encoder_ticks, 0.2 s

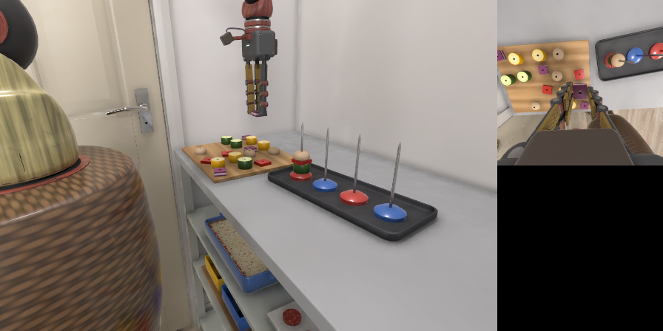R joints 2 8 26 100 1 44 20, 551 -17 175, 1 1 -100, -39 -92 -1, 30. Torso joints 265. Camera -20 -510 279, 69 65 -33, 68 -74 -3
2075,2142,2346,3191,2059,2553,2276,30,265

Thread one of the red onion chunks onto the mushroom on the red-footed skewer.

2143,2145,2338,3178,2051,2568,2163,26,265
